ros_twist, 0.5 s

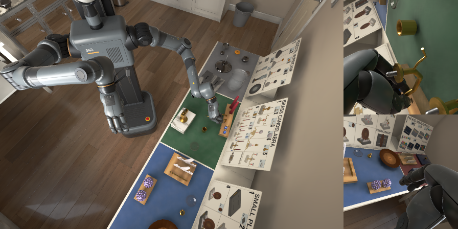R 552 69 369, 0 0 -100, 100 0 0, 96, tips 17 -13 122, 29 106 123, 6 107 125, -18 107 121. L 525 603 54, 30 67 -67, -88 47 7, 3, tips 17 -35 124, 24 -55 125, 6 -54 124, -14 -43 57. Base. Camera 895 209 996, -44 9 -89, 21 98 0

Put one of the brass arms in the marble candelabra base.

right_twist: {linear: {x: 0.000, y: 0.000, z: 0.000}, angular: {x: 0.00, y: 0.00, z: 0.00}}
right_gripper: {position: 0.096}
right_thumb: {thumb_x: 0.000, thumb_y: 0.000, thumb_z: 0.000}
right_index: {index_x: 0.000, index_y: 0.000, index_z: 0.000}
right_middle: {middle_x: 0.000, middle_y: 0.000, middle_z: 0.000}
right_ring: {ring_x: 0.000, ring_y: 0.000, ring_z: 0.000}
left_twist: {linear: {x: 0.000, y: 0.000, z: 0.025}, angular: {x: 0.00, y: 0.00, z: 0.00}}
left_gripper: {position: 0.000}
left_thumb: {thumb_x: 0.000, thumb_y: 0.000, thumb_z: 0.000}
left_index: {index_x: 0.000, index_y: 0.000, index_z: 0.000}
left_middle: {middle_x: 0.000, middle_y: 0.000, middle_z: 0.000}
left_ring: {ring_x: 0.000, ring_y: 0.000, ring_z: 0.000}
cmd_vel: {linear: {x: 0.000, y: 0.000}, angular: {z: 0.000}}
